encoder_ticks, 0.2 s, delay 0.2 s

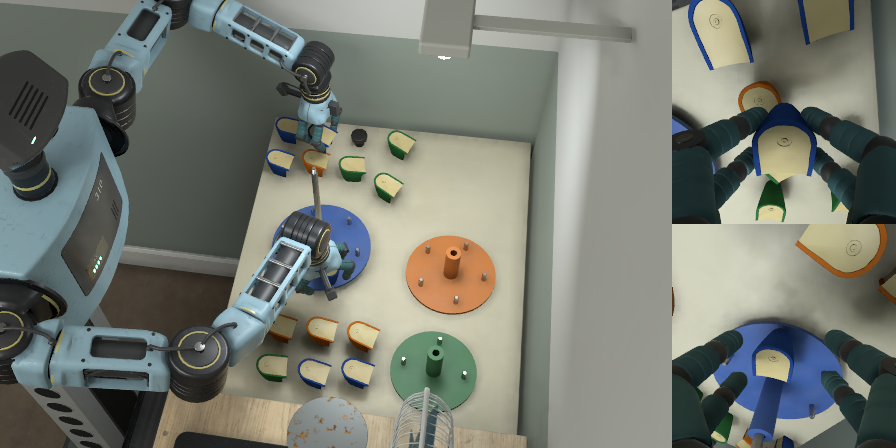R joints 79 -1 -96 72 -99 68 44, 460 127 101, 6 21 -98, -86 -49 -15, 60, tips 19 -38 131, 19 38 131, -19 39 131, -19 -39 131. L joints 77 89 -94 103 -95 73 88, 391 467 102, 0 0 -100, 30 96 1, 22, tips 19 19 128, 19 -19 129, -19 -26 130, -19 26 131. Torso joints 758. Base. Camera 671 -664 1537, -12 53 -84, 99 16 -4
2943,2033,953,2862,922,2824,2548,60,19,-38,131,19,38,131,-19,39,131,-19,-39,131,2919,3062,974,3222,968,2873,3046,22,19,19,128,19,-19,129,-19,-26,130,-19,26,131,758,0,0,2048

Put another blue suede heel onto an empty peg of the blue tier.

3035,2189,815,3108,799,2876,2264,61,19,-38,131,19,39,131,-19,38,131,-19,-38,131,2955,2945,976,3387,927,2938,2815,7,19,-1,120,19,14,111,-19,16,108,-19,-16,107,758,0,0,2048
